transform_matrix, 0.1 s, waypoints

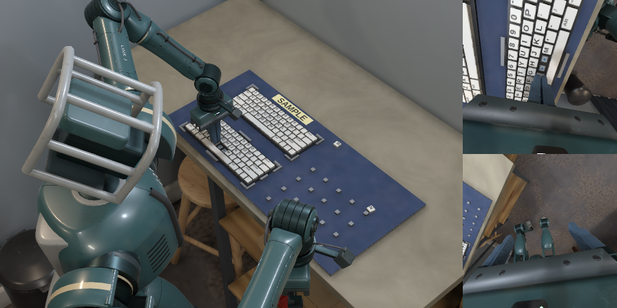R 390 -146 289, 0 0 -100, 0 -100 0, 110. L 183 501 37, 0 0 -100, -76 -65 0, 1. Base. Camera 385 -846 1395, -8 68 -72, 100 4 -7
right matrix: 1.000 -0.001 0.000 0.390 -0.001 -1.000 0.001 -0.146 0.000 -0.001 -1.000 0.289; gripper: 0.110
left matrix: 0.647 -0.763 0.001 0.183 -0.763 -0.647 0.000 0.501 0.001 0.000 -1.000 0.037; gripper: 0.001
base: 0.000 0.000 0.000

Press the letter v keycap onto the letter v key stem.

left matrix: 0.652 -0.758 -0.002 0.183 -0.758 -0.652 -0.002 0.501 0.000 0.003 -1.000 0.037; gripper: 0.000
